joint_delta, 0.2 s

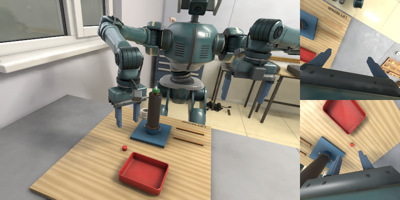R joints 104 32 -114 67 -73 80 -10, 582 -242 136, 0 -1 -100, 65 -76 1, 52. L joints 103 29 -91 84 -79 97 -125, 510 132 230, 0 0 -100, 0 100 0, 110. Torso joints 342. Base. Camera 1045 -143 456, -89 -6 -45, -10 99 7

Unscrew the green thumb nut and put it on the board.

R541506505529515532619500 B500500500
